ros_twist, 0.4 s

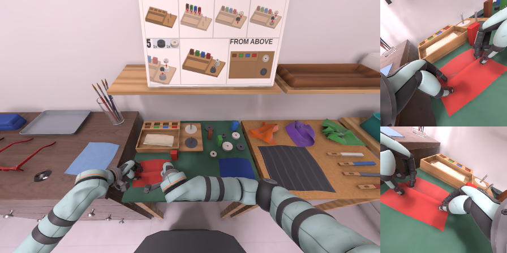R 387 119 13, -1 38 -93, 100 0 -2, 0, tips 14 46 102, 14 58 104, 5 38 54. L 394 220 14, -1 -32 -95, -100 0 1, 10, tips 13 -23 105, 13 -56 106, 5 -37 63. Base. Head 0 37. Camera 178 1 568, 67 0 -75, 0 -100 0

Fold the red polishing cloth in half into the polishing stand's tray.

right_twist: {linear: {x: -0.001, y: 0.000, z: 0.000}, angular: {x: 0.00, y: 0.00, z: 0.00}}
right_gripper: {position: 0.000}
right_thumb: {thumb_x: 0.000, thumb_y: 0.000, thumb_z: 0.000}
right_index: {index_x: 0.000, index_y: 0.000, index_z: 0.000}
right_middle: {middle_x: 0.000, middle_y: 0.000, middle_z: 0.000}
left_twist: {linear: {x: 0.000, y: -0.001, z: -0.009}, angular: {x: 0.03, y: -0.02, z: 0.00}}
left_gripper: {position: 0.011}
left_thumb: {thumb_x: 0.000, thumb_y: 0.000, thumb_z: 0.000}
left_index: {index_x: 0.000, index_y: 0.000, index_z: 0.000}
left_middle: {middle_x: 0.000, middle_y: 0.000, middle_z: 0.000}
cmd_vel: {linear: {x: 0.000, y: 0.000}, angular: {z: 0.000}}
head: {pan: 0.00, tilt: 0.00}
